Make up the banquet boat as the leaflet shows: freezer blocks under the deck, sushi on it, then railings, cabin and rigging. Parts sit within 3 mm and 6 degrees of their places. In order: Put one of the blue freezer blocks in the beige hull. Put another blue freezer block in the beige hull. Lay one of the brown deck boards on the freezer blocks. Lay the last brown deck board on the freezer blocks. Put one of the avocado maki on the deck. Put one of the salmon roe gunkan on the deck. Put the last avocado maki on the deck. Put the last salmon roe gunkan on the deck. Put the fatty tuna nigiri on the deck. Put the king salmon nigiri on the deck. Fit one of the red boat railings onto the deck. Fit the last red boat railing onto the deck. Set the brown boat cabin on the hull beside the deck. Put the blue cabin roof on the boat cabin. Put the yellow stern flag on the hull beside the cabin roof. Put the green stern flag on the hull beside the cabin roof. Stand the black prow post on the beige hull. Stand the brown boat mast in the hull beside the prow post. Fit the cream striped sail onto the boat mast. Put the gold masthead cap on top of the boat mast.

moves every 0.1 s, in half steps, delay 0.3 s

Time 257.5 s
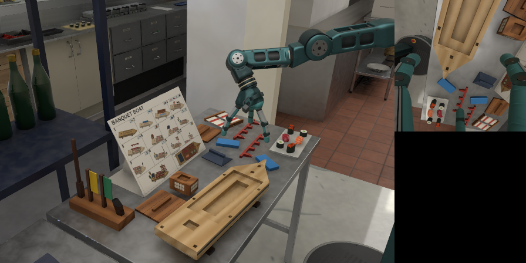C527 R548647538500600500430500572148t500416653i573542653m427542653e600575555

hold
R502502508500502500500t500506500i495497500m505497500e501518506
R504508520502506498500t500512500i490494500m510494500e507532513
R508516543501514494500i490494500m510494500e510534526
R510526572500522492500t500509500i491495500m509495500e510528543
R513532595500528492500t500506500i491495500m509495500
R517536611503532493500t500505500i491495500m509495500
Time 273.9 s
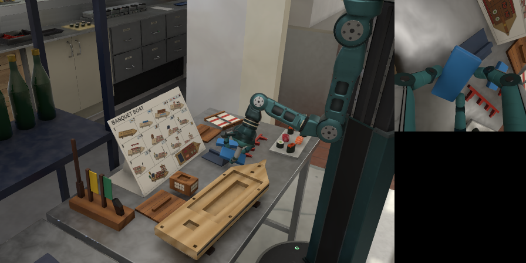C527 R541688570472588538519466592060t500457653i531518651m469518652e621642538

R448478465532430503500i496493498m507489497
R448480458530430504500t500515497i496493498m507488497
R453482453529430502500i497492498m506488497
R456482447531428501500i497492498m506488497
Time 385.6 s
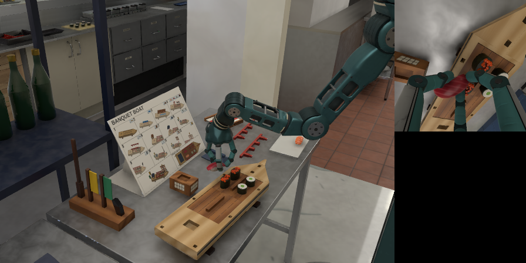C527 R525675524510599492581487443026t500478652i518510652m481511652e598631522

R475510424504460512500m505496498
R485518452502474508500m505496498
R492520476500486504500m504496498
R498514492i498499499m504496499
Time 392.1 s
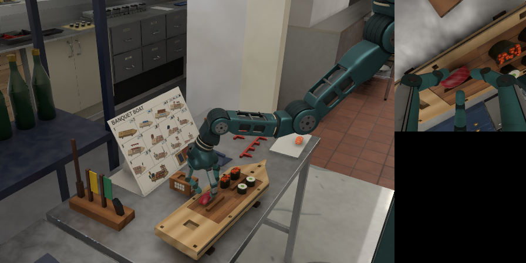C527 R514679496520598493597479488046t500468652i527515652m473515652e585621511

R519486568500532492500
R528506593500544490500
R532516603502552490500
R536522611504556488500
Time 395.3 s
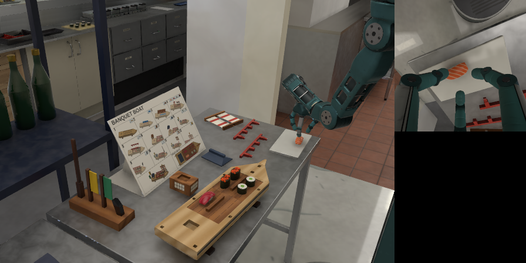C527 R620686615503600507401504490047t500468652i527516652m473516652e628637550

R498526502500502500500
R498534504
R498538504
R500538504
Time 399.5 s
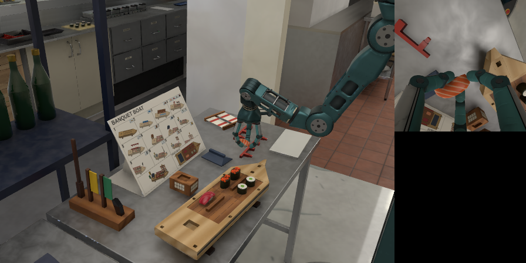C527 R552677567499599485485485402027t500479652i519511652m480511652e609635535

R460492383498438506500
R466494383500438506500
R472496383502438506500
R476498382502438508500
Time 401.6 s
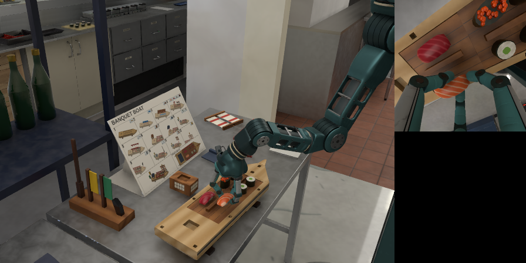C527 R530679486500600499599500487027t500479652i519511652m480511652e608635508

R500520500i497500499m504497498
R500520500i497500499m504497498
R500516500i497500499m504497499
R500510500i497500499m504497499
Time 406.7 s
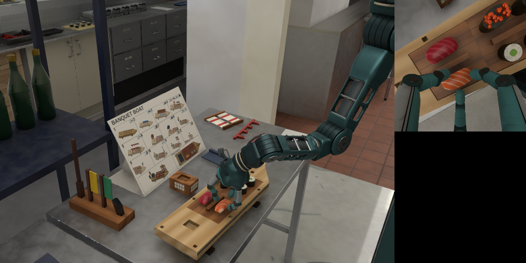C527 R528680484487597519598515491041t500471652i525514652m475514652e610635504

R503472538472544501500t500502500i499499500m501500500
R505486548466554503500t500505498i493496497m507496497
R505494550464558503500t500501500i499499500m501499500
R507500552464562503500t500503499i496498498m505497498
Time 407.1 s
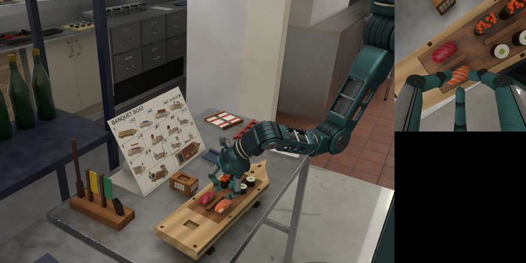C527 R528671487488598513597514481031t500476652i521512652m479512652e609634505

R507502552464564503500t500507497i491495496m510494496
R507504552464566503500t500500501i501501501m499501501
R505506552466566503500t500501500i499499500m501499500
R505506552468568505500t500496503i506503504m493504504
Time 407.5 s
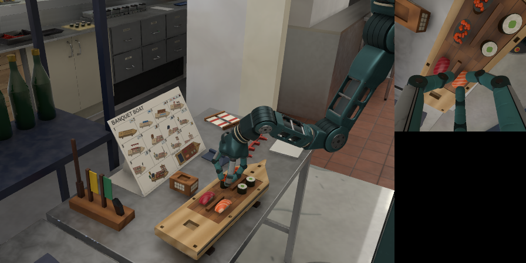C527 R529669497486599491579506439024t500479651i517510651m483510651e610636511

R507506554470568505500m496502502
R509506554470570505500t500498501
R509508554470570505500
R507508558472572505500
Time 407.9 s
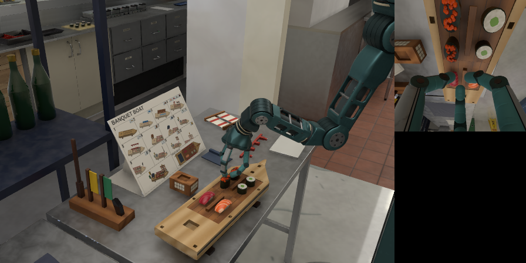C527 R530670508474593475539487409019t500481651i515509651m485508651e613638517

R509508560474572506500
R509506560476572506500
R509506562476574508500
R509506564478576508500
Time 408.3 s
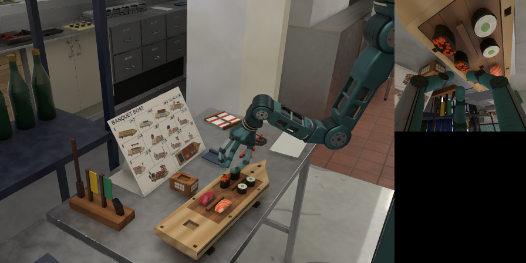C527 R532672520455585473490466407025t500479652i518511653m482510652e617639521

R509506566478576508500
R507506568480576508500
R507504570482574510500
R507502566484568510500
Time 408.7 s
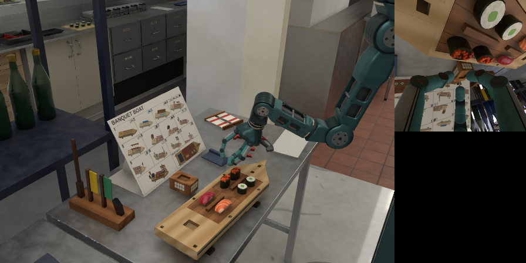C527 R533673534440579488446448433025t500479652i518511653m482510653e621640524

R507502558486560510500
R505500540490544508500
R504500524494526504500
R502500512498512502500
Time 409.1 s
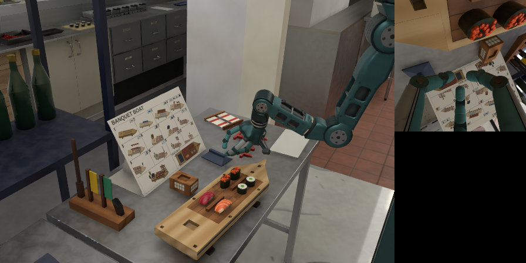C527 R535674549434574512425437478025t500479652i518511653m482510653e621640526

hold
R500500500500500500500
hold
R500500500500502500500
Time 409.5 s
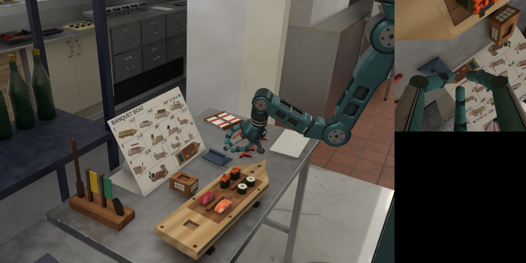C527 R536674556435572523425433499025t500479652i518511653m482510653e621640527

R500500506498508500500
R502498516496516502500
R503498532492532506500
R507498548490548510500
R509496560488560510500
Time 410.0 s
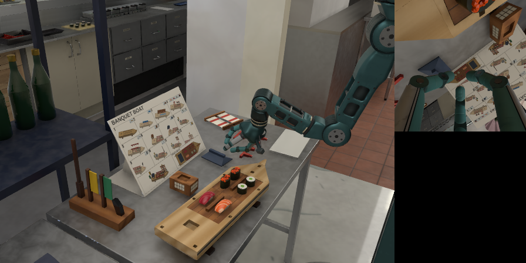C527 R536674557436573525425433502025t500479652i518511653m482510653e620640527

R511494566486568512500
R511492568484572512500
R513490570484572512500
R513488570484572512500
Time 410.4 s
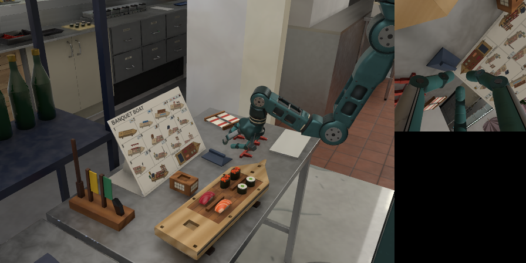C527 R537673567442571540435430530025t500479652i518511653m482510653e619639529

R513488570486574512500
R513484568486574514500
R515482568486572514500
R515482568486570516500
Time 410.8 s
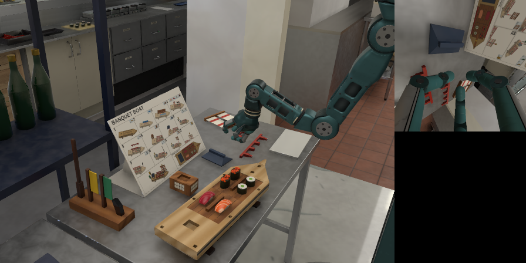C527 R540671582463573557468432566025t500479652i518511653m482510653e613637535

R515482566486570516500
R517482566486570516500
R517480566486570516500
R515480564486568518500
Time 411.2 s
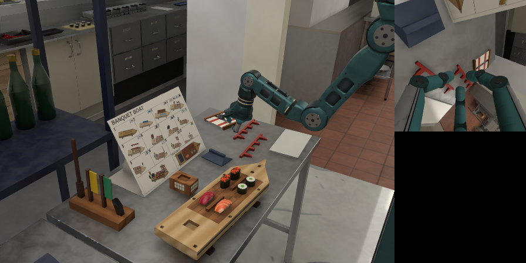C527 R544668598489577563516439578025t500479652i518511653m482510653e607633543

R517478564486568518500
R519478564486568518500
R519478564486568518500
R519478562484566518500
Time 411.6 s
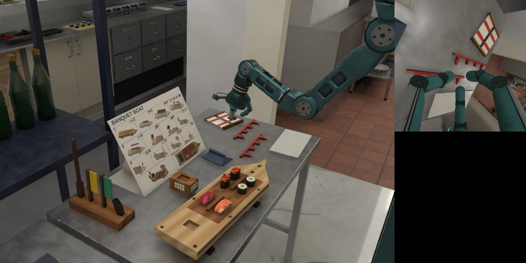C527 R548664612510584553561452563025t500479652i518511653m482510653e602627553

R519476562484564518500
R519476562486564520500
R521476560486564520500
R523476560484564520500
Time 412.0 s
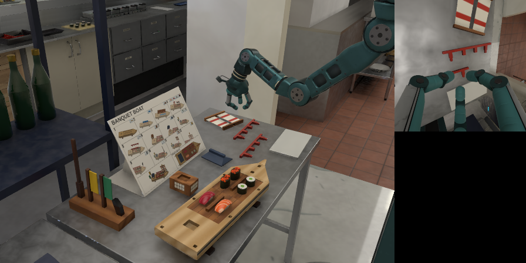C527 R552659625522591534591468528025t500479652i518511653m482510653e600619565

R523476558484562520500
R521478552486554518500
R517480544488546516500
R513486530492532512500
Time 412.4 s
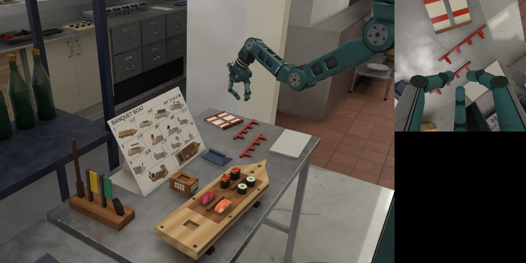C527 R557654638520597512597482484025t500479652i518511653m482510653e601609577

R508492518496520508500
R504496508
hold
hold
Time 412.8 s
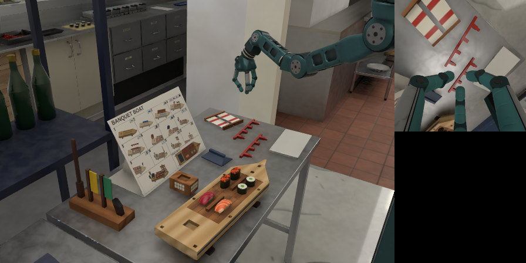C527 R560650647510599496588490453025t500479652i518511653m482510653e604601585

hold
hold
R500506500e500508498
R500518500e500520500
R500530498e500532500
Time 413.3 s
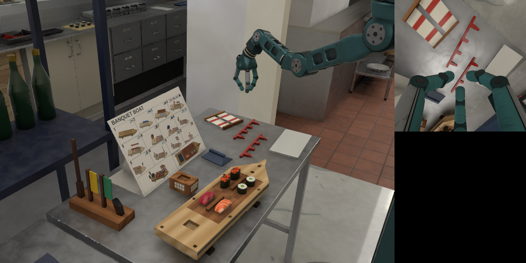C527 R561650649508600496586491449025t500479652i518511653m482510653e604601586

R498540500e500538500
R498550500e500544498
R500556500e500546498
R500548500e502544498
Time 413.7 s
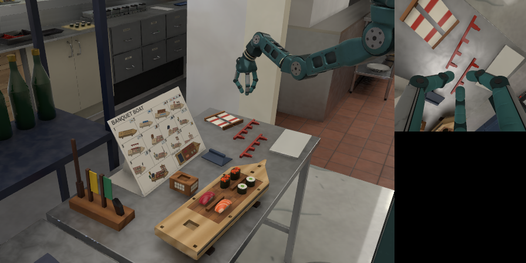C527 R561654648508600496586491450025t500479652i518511653m482510653e604605585

R500542500e500542500
R500540500e500542500
R500540500e500542500
R500540500e500544500
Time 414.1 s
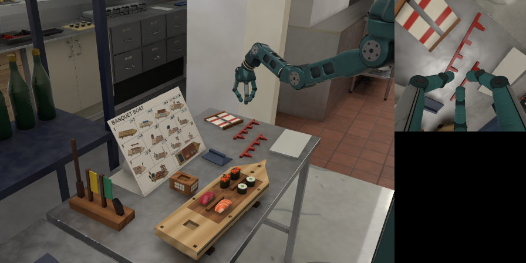C527 R561665648508600496586491450025t500479652i518511653m482510653e604614585

R500544500e500544500
R500542500e500544500
R500542500e500544500
R500544500e500544500
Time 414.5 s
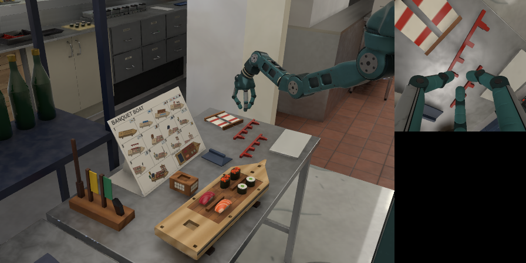C527 R561674648508600496586491450025t500479652i518511653m482510653e604624585

R500544500e500544500
R500540500e500544500
R500530500e500542500
R500518500e500528500
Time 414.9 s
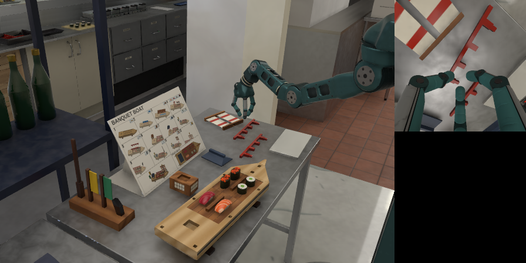C527 R561684648508600496586491450025t500479652i518511653m482510653e604633585

hold
hold
hold
hold
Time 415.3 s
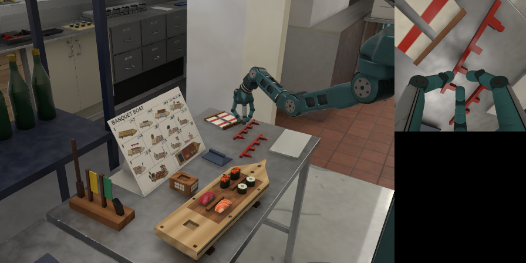C527 R561691648508600496586491450025t500479652i518511653m482510653e604642585

R500504500
R500512498
R500522498
R502532498
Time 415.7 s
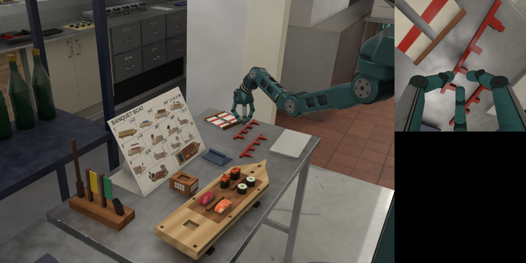C527 R561690648508600496586491450025t500479652i518511653m482510653e604642585

R502536498
R500536498
R500532500500502502500
R500526500
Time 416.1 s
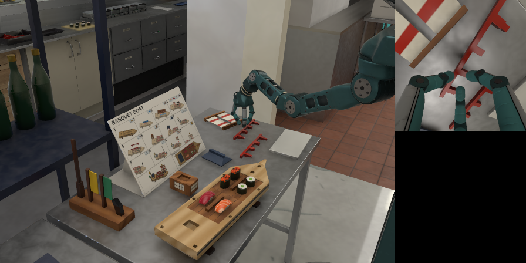C527 R561695648508600496586491450025t500479652i518511653m482510653e604643585

R500520500500500500500
R500512500
R500508500
hold
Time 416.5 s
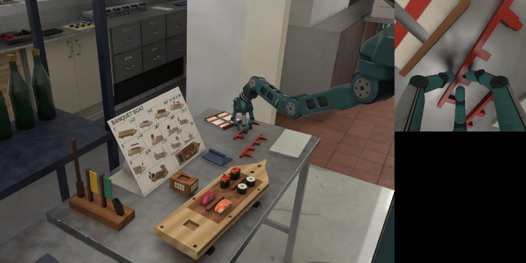C527 R561702648507600495585491449025t500479652i518511653m482510653e605644584

Rt500498501
hold
Rt500497502
Rt500500502i497498500m502499500
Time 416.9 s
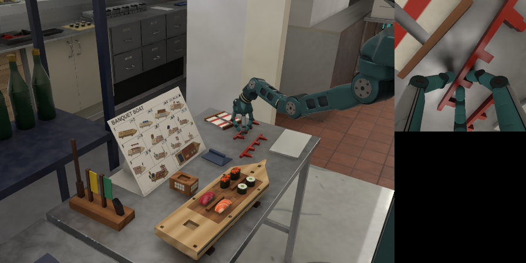C527 R561703648507600496586492449024t500481651i518511653m482510653e605643585

Rt500503501i495497500m504497500
R502508498t500504501
Rt500505500i495497500m505497500
Rt500500501i495497499m505497500
Rt500499500i494497499m500500499
Rt500505498i494496497m506497497
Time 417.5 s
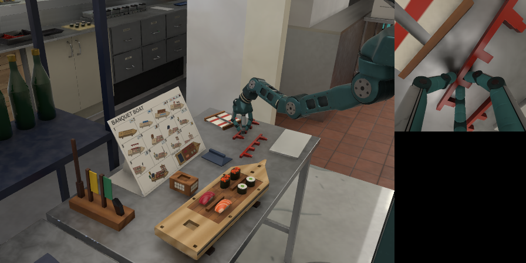C527 R560703648507600496586492449017t500484653i515508653m485509653e605643585

Rt500509496i489494494m510494494
Rt500513494i486492491m515491491
R504500496t500511495
R502490496500498498500
R492470498506490494500m514492492
R480452494512478486500
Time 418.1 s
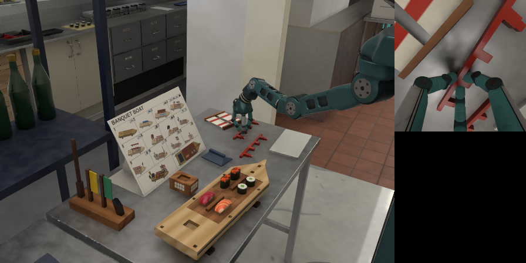C527 R561703648507600496586492449014t500485652i513507653m486508652e605643585

R466444487518462476500
R456442483525450470500
R450442481529444467500
R448442479531444465500
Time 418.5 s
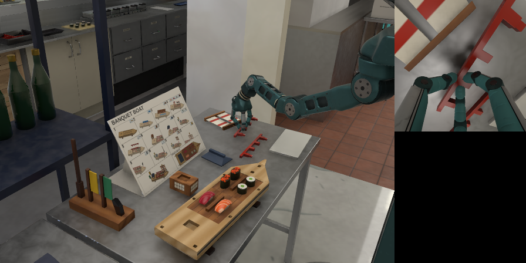C527 R559697648512599501589490456013t500485652i512507653m487508652e603644583

R444440475531444463500
R442438473531444463500
R439434469531444463500
R437430463531444463500t500511495i487492492m513491493
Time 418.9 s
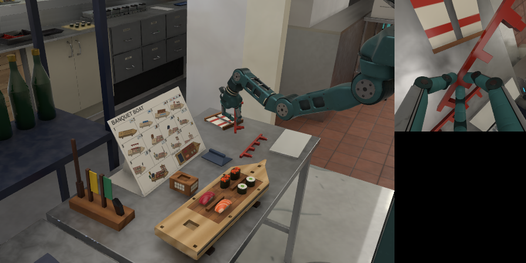C527 R549684645529591530596473490013t500485652i512507653m487508652e592641577

R433424457533444463500
R431422453535444463500i487492492m513491493
R429418445537446463500i487492492m513491492
R429416437537448463500i487492492m513491492
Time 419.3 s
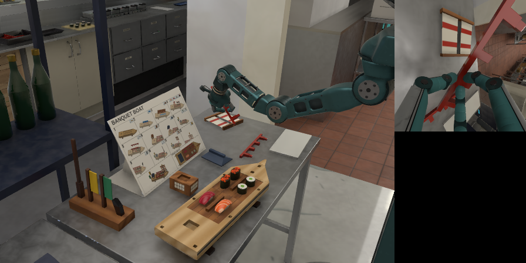C527 R536669639532570563582446519013t500485652i512507653m487508652e582640567

R429416429537450463500i487492492m513491492
R431422421537450461500i487492492m513491493
R436432411535452457500i487492492m513491493
R440444401535452455500i487492492m513491493
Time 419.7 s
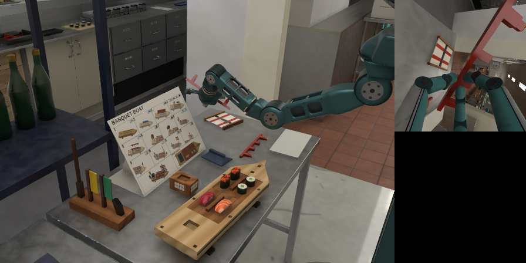C527 R520650628516542589552420529013t500485652i512507653m487508652e574640555

R446458395537452451500i487492492m513491492
R454470393537456449500i487492492m513491492
R462482399533462449500i487492492m513490492
R470492411527468454500i487491492m513490492
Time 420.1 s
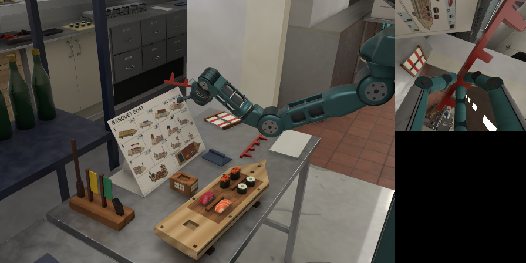C527 R505634608489516598514403518013t500485652i512507652m487508652e569641540

R481498436519478466500m513490492
R491500462512488480500i487491492m512490492
R494500484506494490500i487491492m512490492
R498500496i487491492m512490492
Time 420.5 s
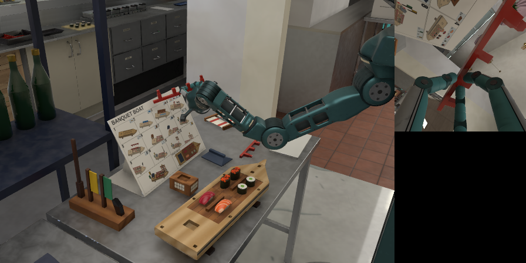C527 R496630586463502593476403492013t500485652i512507652m487508652e570645527

Rm512490493
Ri487491492m512490493
R500500498m512490493
R496500490504496494500i487491492m512490492
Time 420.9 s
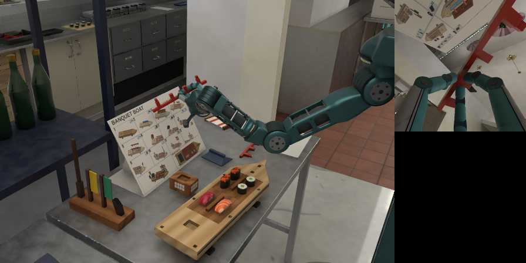C527 R494630581457500591467407485013t500485652i512507652m487508652e570646524

R494500474508492486500i487491492m512490492
R491504446516484474500i487491493m512490493
R489506420525478462500i487491493m512490493
R494510398531474453500i487491493m512490493
R500512382535472447500i487491492m512490493
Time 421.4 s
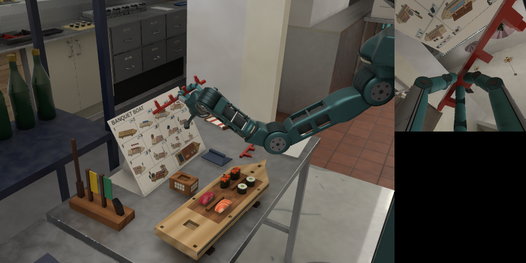C527 R494630578455500589463409481013t500485652i512507652m487508652e570646523

R508514376535472447500i487491492m512490493
R516514376535474453500i487491492m512490493
R526516376533476457500i487491492m512489492
R536516379529478457500i487491492m512489492
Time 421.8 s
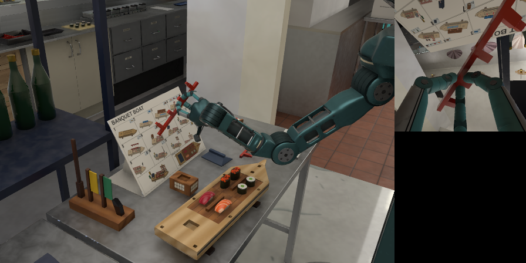C527 R492632557438500579442433454013t500485652i512507653m487508652e575651512

R548518383527480458500i487491492m512489492
R556522389529480459500i487491492m512489493
R562526397537480455500i487491492m512489493
R566530407543482453500i487491492m512489493
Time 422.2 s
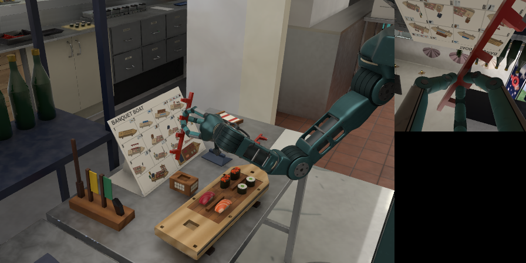C527 R497635529425507566435469430013t500485652i512507653m487508652e583657500

R563534423547484453500i487491492m512489492
R559536437551486453500i487491492m512489492
R555538449555490455500i487491492m512489492
R551540455557490457500i487491492m512489492
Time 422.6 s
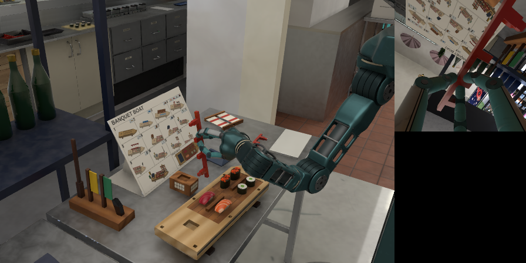C527 R510641506420517558443511418013t500485652i512507653m487508652e595663491

R549544461559492459500i487491492m512489492
R549548467561492461500i487491492m512489492
R547556471561492463500i487491492m512489492
R546564475561492465500i488491492m512489492
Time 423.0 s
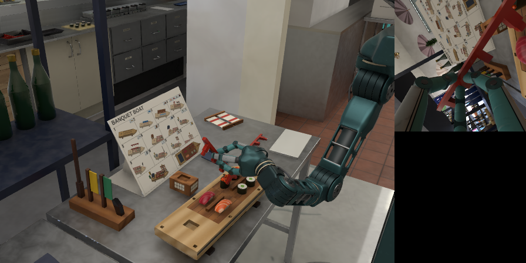C527 R523649494422521559463559429013t500485652i512507653m487508652e607670490

R546574477561490467500i488491492m512489492
R544578481555490469500i488491492m512489492
R532570489538492477500i488491492m512489492
R518554494522492486500i488491493m512489493
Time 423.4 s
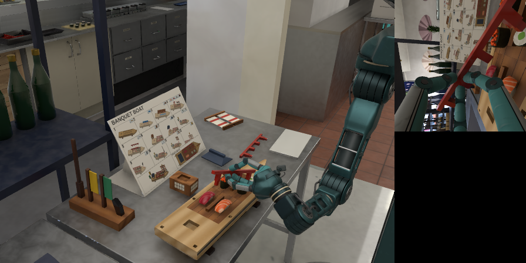C527 R533661487423515563488592464013t500485652i512507653m487508652e618675495

R508534498510496494500i488491493m512489493
R502516500i488491493m512489493
R500504500i488491493m512489492
Ri488491493m512489492
